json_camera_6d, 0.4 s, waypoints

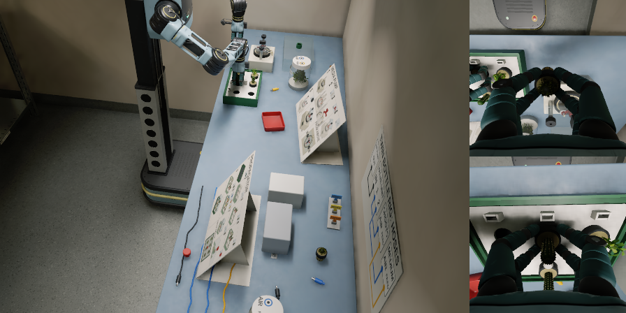R 19 -399 2305, -2 70 72, 16 -71 69, 24, tips 19 -19 130, 19 20 131, -19 20 130, -19 -19 131. L 13 -623 2376, -2 70 71, 15 -70 70, 17, tips 19 16 131, 19 -17 131, -19 -19 130, -19 18 130. Base. Camera 1425, 2 -70 -71
{"right": {"position": [0.019, -0.399, 2.305], "rotation": [-0.987, -0.128, 0.093, 0.156, -0.706, 0.691], "gripper": 0.024, "thumb": [0.019, -0.019, 0.130], "index": [0.019, 0.020, 0.131], "middle": [-0.019, 0.020, 0.130], "ring": [-0.019, -0.019, 0.131]}, "left": {"position": [0.013, -0.623, 2.376], "rotation": [-0.989, -0.122, 0.087, 0.148, -0.702, 0.696], "gripper": 0.017, "thumb": [0.019, 0.016, 0.131], "index": [0.019, -0.017, 0.131], "middle": [-0.019, -0.019, 0.130], "ring": [-0.019, 0.018, 0.130]}, "base": [0.000, 0.000, 0.000]}

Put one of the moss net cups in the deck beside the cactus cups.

{"right": {"position": [0.020, -0.402, 2.301], "rotation": [-0.988, -0.127, 0.093, 0.156, -0.706, 0.691], "gripper": 0.032, "thumb": [0.019, -0.023, 0.130], "index": [0.019, 0.024, 0.130], "middle": [-0.019, 0.023, 0.130], "ring": [-0.019, -0.024, 0.131]}, "left": {"position": [0.013, -0.623, 2.376], "rotation": [-0.989, -0.122, 0.087, 0.148, -0.702, 0.696], "gripper": 0.002, "thumb": [0.018, 0.008, 0.129], "index": [0.021, -0.002, 0.125], "middle": [-0.017, -0.003, 0.124], "ring": [-0.017, 0.003, 0.124]}, "base": [0.000, 0.000, 0.000]}
